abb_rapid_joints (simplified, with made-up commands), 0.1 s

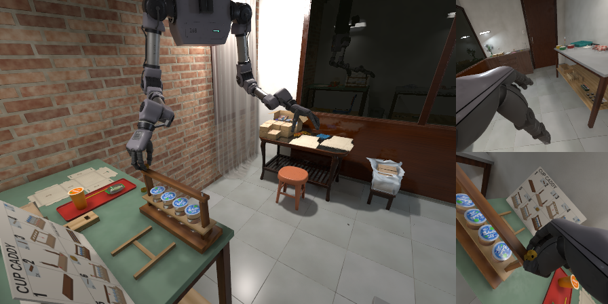R joints -11 11 89 -20 -55 56, 390 -411 1011, -2 0 -100, 72 -69 -1, 21, tips 14 29 124, 22 63 124, 5 66 125, -12 42 56, -28 39 51. L joints -14 10 88 -22 -22 69, 457 353 1050, 44 -22 -87, -75 -62 -23, 96, tips 15 12 123, 26 -105 124, 5 -106 125, -16 -106 122, -40 -102 103. Torso joints 783. Base. Camera 1192 -435 1380, -82 40 -40, 45 89 -3
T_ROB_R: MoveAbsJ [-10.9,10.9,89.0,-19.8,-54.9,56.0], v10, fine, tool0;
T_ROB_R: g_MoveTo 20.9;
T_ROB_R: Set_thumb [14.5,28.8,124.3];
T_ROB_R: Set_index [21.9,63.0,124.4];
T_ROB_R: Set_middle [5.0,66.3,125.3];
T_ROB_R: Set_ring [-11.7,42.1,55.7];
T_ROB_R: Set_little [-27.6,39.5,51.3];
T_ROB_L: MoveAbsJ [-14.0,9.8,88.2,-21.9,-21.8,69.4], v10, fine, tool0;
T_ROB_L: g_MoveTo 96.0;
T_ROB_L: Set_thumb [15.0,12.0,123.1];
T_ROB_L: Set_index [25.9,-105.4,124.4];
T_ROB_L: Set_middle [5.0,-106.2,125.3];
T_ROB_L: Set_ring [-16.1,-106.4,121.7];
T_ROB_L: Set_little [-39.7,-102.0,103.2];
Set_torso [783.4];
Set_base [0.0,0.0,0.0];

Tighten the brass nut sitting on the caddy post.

T_ROB_R: MoveAbsJ [-4.0,6.0,81.8,-32.0,-69.9,81.3], v500, fine, tool0;
T_ROB_R: g_MoveTo 6.0;
T_ROB_R: Set_thumb [16.8,48.1,118.3];
T_ROB_R: Set_index [20.9,55.5,122.0];
T_ROB_R: Set_middle [5.0,56.0,121.9];
T_ROB_R: Set_ring [-11.5,41.7,56.1];
T_ROB_R: Set_little [-27.4,39.5,51.2];
T_ROB_L: MoveAbsJ [-14.0,9.8,88.3,-21.8,-21.8,69.3], v10, fine, tool0;
